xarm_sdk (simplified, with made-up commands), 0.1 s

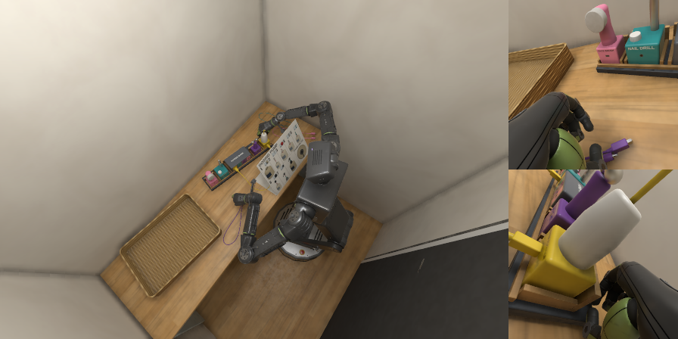R 543 -346 25, 25 8 -96, 67 70 23, 0, tips 17 37 107, 19 57 108, 7 43 75, -10 40 66, -21 39 59. L 434 167 63, 11 -21 -97, -92 -39 -2, 9, tips 17 -30 106, 18 -64 108, 6 -44 75, -10 -40 66, -21 -39 59. Base. Camera 42 524 1449, 26 -37 -89, -88 -46 -7
right.set_servo_cartesian([543.4, -346.3, 24.8, 166.4, 6.8, 134.7])
right.set_gripper_position(0)
right.move_thumb(17.2, 37.4, 106.6)
right.move_index(18.7, 56.7, 107.7)
right.move_middle(6.6, 43.2, 74.6)
right.move_ring(-9.5, 39.9, 66.4)
right.move_little(-21.4, 39.1, 59.4)
left.set_servo_cartesian([433.5, 167.4, 63.3, -178.7, -13.7, -67.6])
left.set_gripper_position(82)
left.move_thumb(17.5, -29.7, 106.2)
left.move_index(17.6, -64.3, 107.7)
left.move_middle(6.1, -43.6, 74.5)
left.move_ring(-9.9, -39.9, 66.1)
left.move_little(-21.1, -39.2, 59.5)
base.move(0.0, 0.0, 0.0)

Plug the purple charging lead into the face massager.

right.set_servo_cartesian([543.3, -346.3, 25.0, 166.3, 6.8, 134.7])
right.move_thumb(17.1, 37.3, 106.6)
right.move_index(18.6, 56.8, 107.8)
right.move_middle(6.6, 43.2, 74.7)
right.move_ring(-9.5, 39.9, 66.5)
right.move_little(-21.4, 39.2, 59.2)
left.set_servo_cartesian([434.6, 160.7, 54.6, -178.8, -13.7, -68.4])
left.set_gripper_position(118)
left.move_thumb(17.5, -26.8, 106.2)
left.move_index(17.6, -67.2, 107.7)
left.move_middle(6.1, -42.9, 73.7)
left.move_ring(-10.0, -39.8, 66.1)
left.move_little(-21.2, -39.3, 59.0)
base.move(-0.1, -0.1, 0.0)
